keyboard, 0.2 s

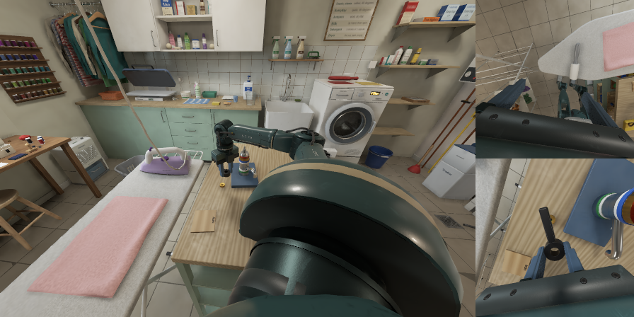R -52 446 569, 0 100 0, 81 0 59, 35. L -515 138 -149, 0 100 0, 53 0 85, 110. Base. Head -58 33. Camera 566, 0 55 84, 100 0 0

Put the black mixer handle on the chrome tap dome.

R> d19 r35 w25 e2 x6
